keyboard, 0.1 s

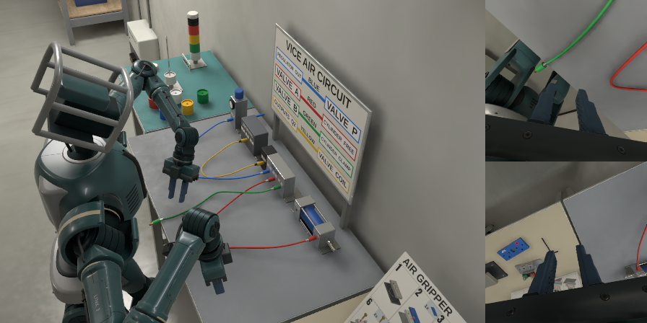R -44 969 692, 14 99 3, -22 0 97, 30. L -202 1167 1168, -18 90 -39, 89 -2 -46, 30. Base. Camera 1269, 1 65 76, 100 -1 0

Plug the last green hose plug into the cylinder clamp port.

L> a12 f8 s4 e6
